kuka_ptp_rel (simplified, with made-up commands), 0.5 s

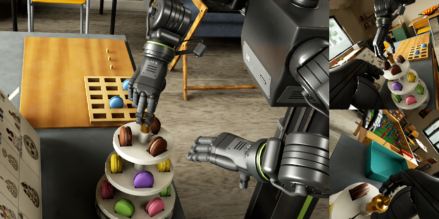R joints 103 2 -92 93 82 -57 35, 433 188 273, 0 -2 -100, 48 88 -2, 35, tips 13 16 104, 20 63 105, 5 63 105, -8 34 52, -18 33 46. L joints -49 69 70 114 128 -80 -34, 336 375 298, -3 -36 -93, -66 71 -25, 81, tips 13 10 103, 18 -89 104, 3 -90 105, -11 -90 102, -24 -88 86. Torso joints 770. Base. Camera 616 906 804, -24 -79 -57, -97 19 14

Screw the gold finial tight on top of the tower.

R: PTP_REL {A1 -5.37, A2 -10.03, A3 5.93, A4 -27.26, A5 31.06, A6 -20.98, A7 -71.81}
R: GRIP(34.8)
R: SET_ring({ring_x 0.1, ring_y -0.6, ring_z 2.0})
R: SET_little({little_x 0.6, little_y -1.2, little_z 3.6})
L: PTP_REL {A1 -0.02, A2 -0.13, A3 0.05, A4 0.10, A5 -0.02, A6 -0.03, A7 -0.02}
